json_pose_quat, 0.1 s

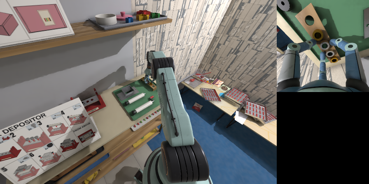R 499 -441 904, -1 2 -100, 91 40 0, 43, tips 0 -29 147, 26 15 146, -26 15 147. Base. Camera 29 154 1543, 49 -48 -73, -69 -72 0
{"arm": {"position": [0.499, -0.441, 0.904], "rotation": [0.009, -0.546, -0.838, -0.004], "gripper": 0.043, "thumb": [0.000, -0.029, 0.147], "index": [0.026, 0.015, 0.146], "middle": [-0.026, 0.015, 0.147]}, "base": [0.000, 0.000, 0.000]}

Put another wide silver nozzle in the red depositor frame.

{"arm": {"gripper": 0.041, "thumb": [0.000, -0.026, 0.147], "index": [0.024, 0.014, 0.146], "middle": [-0.023, 0.013, 0.147]}}
